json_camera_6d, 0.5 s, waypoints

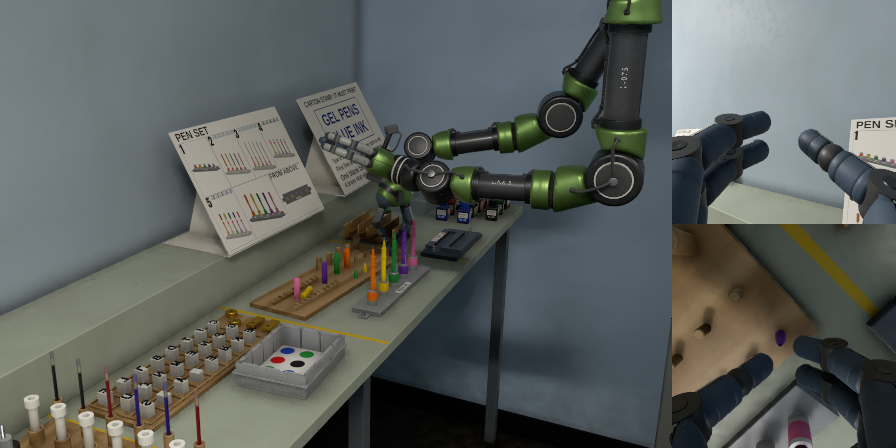R 146 34 1993, 1 95 30, 94 -11 32, 14, tips 0 -16 145, 12 15 147, -12 15 146. L -14 -168 1598, -91 -34 -24, -21 -13 97, 20, tips 0 19 146, 12 -18 147, -12 -18 147. Base. Camera 1545, 0 -95 -30
{"right": {"position": [0.146, 0.034, 1.993], "rotation": [-0.341, -0.278, 0.898, 0.940, -0.109, 0.323], "gripper": 0.014, "thumb": [0.000, -0.016, 0.145], "index": [0.012, 0.015, 0.147], "middle": [-0.012, 0.015, 0.146]}, "left": {"position": [-0.014, -0.168, 1.598], "rotation": [0.357, -0.933, -0.047, -0.210, -0.129, 0.969], "gripper": 0.020, "thumb": [0.000, 0.019, 0.146], "index": [0.012, -0.018, 0.147], "middle": [-0.012, -0.018, 0.147]}, "base": [0.000, 0.000, 0.000]}

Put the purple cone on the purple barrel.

{"right": {"position": [0.146, 0.036, 1.993], "rotation": [-0.342, -0.281, 0.897, 0.940, -0.107, 0.325], "gripper": 0.015, "thumb": [0.000, -0.017, 0.145], "index": [0.012, 0.015, 0.147], "middle": [-0.012, 0.015, 0.146]}, "left": {"position": [0.094, -0.082, 1.747], "rotation": [0.173, -0.952, -0.253, 0.221, -0.212, 0.952], "gripper": 0.019, "thumb": [0.000, 0.019, 0.146], "index": [0.012, -0.018, 0.146], "middle": [-0.012, -0.018, 0.147]}, "base": [0.000, 0.000, 0.000]}
